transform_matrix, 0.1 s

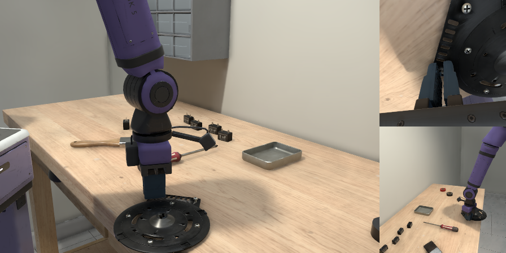R 695 97 23, 1 0 -100, 35 -94 0, 7. Camera 836 -495 331, -12 95 -29, 99 13 1
matrix: 0.936 0.351 0.010 0.695 0.351 -0.936 0.003 0.097 0.011 0.001 -1.000 0.023; gripper: 0.007

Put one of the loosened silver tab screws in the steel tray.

matrix: 0.936 0.351 0.012 0.695 0.351 -0.936 0.003 0.097 0.012 0.001 -1.000 0.026
